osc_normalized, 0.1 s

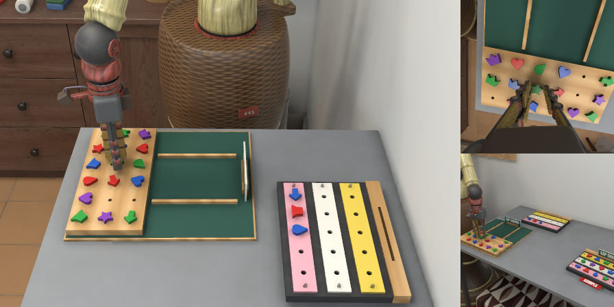R 395 -395 53, 0 1 -100, 99 -12 0, 28. Base. Camera 1393 -511 871, -72 28 -64, 35 94 1

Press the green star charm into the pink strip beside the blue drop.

[0.048, 0.037, 0.071, 0.000, 0.000, 0.000, 0.71, 0.000, 0.000, 0.000]
